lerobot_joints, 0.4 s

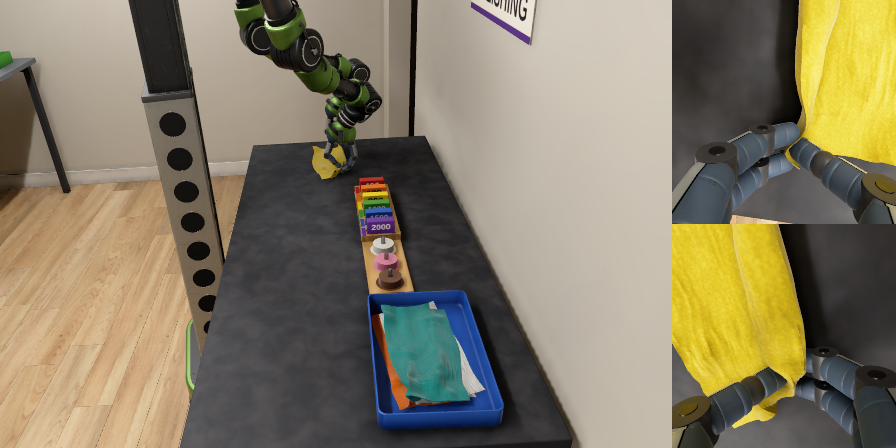R joints -39 19 43 34 -89 47, 343 78 18, -5 1 -100, 95 -29 -5, 0, tips 0 -5 139, 12 8 142, -12 9 143. L joints 8 4 66 -4 -108 -20, 389 251 32, 3 -15 -99, -99 15 -5, 0, tips 0 12 142, 12 2 145, -12 1 143. Torso joints 837. Base. Camera 2 -1469 737, 17 85 -50, 97 -23 -5
{"right_j1.pos": -38.9, "right_j2.pos": 18.6, "right_j3.pos": 42.5, "right_j4.pos": 34.4, "right_j5.pos": -89.0, "right_j6.pos": 46.5, "right_grip.pos": 0, "right_thumb_x.pos": 0.0, "right_thumb_y.pos": -5.4, "right_thumb_z.pos": 138.7, "right_index_x.pos": 11.5, "right_index_y.pos": 8.2, "right_index_z.pos": 142.1, "right_middle_x.pos": -11.5, "right_middle_y.pos": 9.3, "right_middle_z.pos": 142.9, "left_j1.pos": 8.0, "left_j2.pos": 4.1, "left_j3.pos": 66.2, "left_j4.pos": -4.1, "left_j5.pos": -107.8, "left_j6.pos": -19.7, "left_grip.pos": 0, "left_thumb_x.pos": 0.0, "left_thumb_y.pos": 12.4, "left_thumb_z.pos": 142.4, "left_index_x.pos": 11.5, "left_index_y.pos": 2.5, "left_index_z.pos": 144.6, "left_middle_x.pos": -11.5, "left_middle_y.pos": 1.1, "left_middle_z.pos": 143.1, "t1.pos": 837.1, "forward.pos": 0.0, "left.pos": 0.0, "turn_left.pos": 0.0}

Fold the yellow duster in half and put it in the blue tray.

{"right_j1.pos": -39.5, "right_j2.pos": 17.7, "right_j3.pos": 43.9, "right_j4.pos": 34.7, "right_j5.pos": -89.1, "right_j6.pos": 47.3, "right_grip.pos": 0, "right_thumb_x.pos": 0.0, "right_thumb_y.pos": 9.6, "right_thumb_z.pos": 132.1, "right_index_x.pos": 11.5, "right_index_y.pos": -5.3, "right_index_z.pos": 137.1, "right_middle_x.pos": -11.5, "right_middle_y.pos": -5.8, "right_middle_z.pos": 137.3, "left_j1.pos": 8.0, "left_j2.pos": 4.1, "left_j3.pos": 66.3, "left_j4.pos": -4.1, "left_j5.pos": -107.8, "left_j6.pos": -19.7, "left_grip.pos": 0, "left_thumb_x.pos": 0.0, "left_thumb_y.pos": -8.1, "left_thumb_z.pos": 131.1, "left_index_x.pos": 11.5, "left_index_y.pos": 19.7, "left_index_z.pos": 133.5, "left_middle_x.pos": -11.5, "left_middle_y.pos": 15.2, "left_middle_z.pos": 134.9, "t1.pos": 837.0, "forward.pos": 0.0, "left.pos": 0.0, "turn_left.pos": 0.0}
